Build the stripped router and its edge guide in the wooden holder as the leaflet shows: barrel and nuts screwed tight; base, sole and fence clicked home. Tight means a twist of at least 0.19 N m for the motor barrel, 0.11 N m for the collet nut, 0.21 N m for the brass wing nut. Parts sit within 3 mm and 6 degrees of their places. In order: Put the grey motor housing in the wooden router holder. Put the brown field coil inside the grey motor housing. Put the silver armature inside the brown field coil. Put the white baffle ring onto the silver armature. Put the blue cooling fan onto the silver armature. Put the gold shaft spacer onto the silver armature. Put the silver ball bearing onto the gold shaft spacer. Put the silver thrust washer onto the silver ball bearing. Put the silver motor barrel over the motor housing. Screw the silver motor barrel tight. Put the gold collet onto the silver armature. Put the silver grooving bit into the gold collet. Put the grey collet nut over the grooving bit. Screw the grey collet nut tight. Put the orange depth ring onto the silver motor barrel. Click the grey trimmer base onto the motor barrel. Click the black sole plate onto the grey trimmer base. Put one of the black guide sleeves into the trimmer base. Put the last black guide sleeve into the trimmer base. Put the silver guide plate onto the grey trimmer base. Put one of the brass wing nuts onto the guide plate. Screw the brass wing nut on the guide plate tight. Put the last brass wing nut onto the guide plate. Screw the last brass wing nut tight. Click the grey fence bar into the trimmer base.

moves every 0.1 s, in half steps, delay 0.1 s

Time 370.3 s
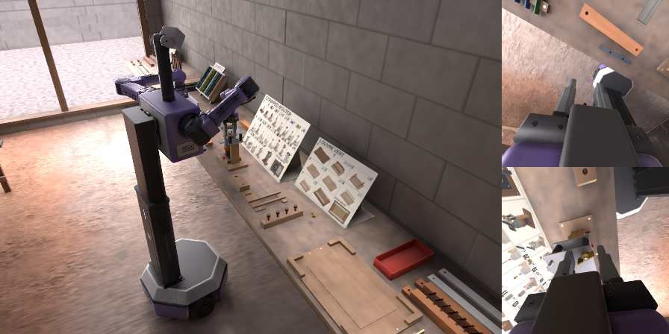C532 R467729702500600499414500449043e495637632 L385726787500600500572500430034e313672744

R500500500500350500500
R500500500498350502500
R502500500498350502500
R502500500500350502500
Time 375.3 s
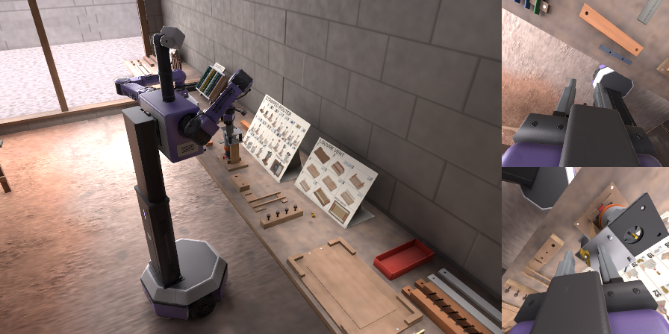C532 R467729702500600500511500599043e488631633 L385726787500600500572500430034e313672744

R500500500500370500500e514514498
R500500498500356500500
R500500498500348500500
R500500498500346502500
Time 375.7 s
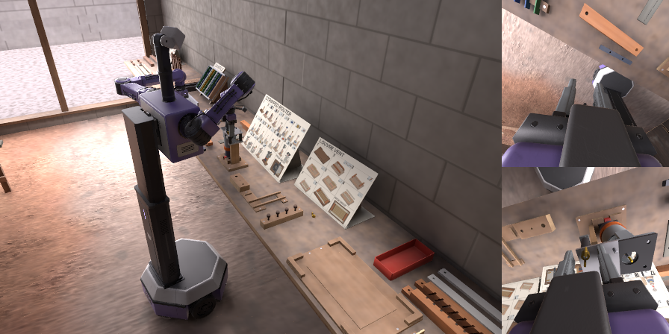C532 R467729702500600499448501586043e490633633 L385726787500600500572500430034e313672744

R500500500500344502500
R502500500500344502500e514514498
R500500500500344500500
R500500500500346500500
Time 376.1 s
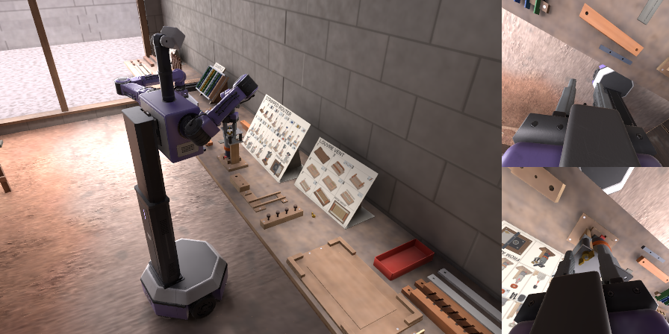C532 R467729702500600499402500518043e493636632 L385726787500600500572500430034e313672744

R500500500500346500500
R500500500498346502500
R500500500498346502500
R500500500500358502500e506508499
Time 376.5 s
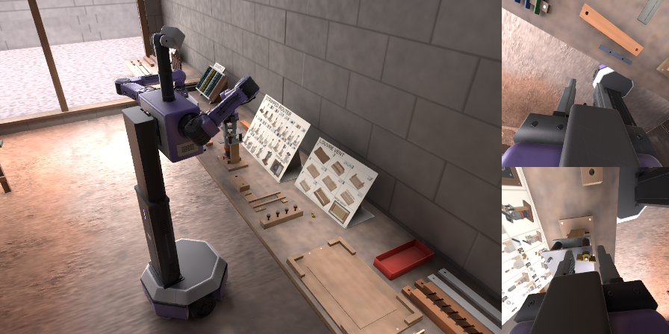C532 R467729702500600499421500439043e495638632 L385726787500600500572500430034e313672744

R500500500500378500500
R500500500500416500500
R500500500500452500500
hold
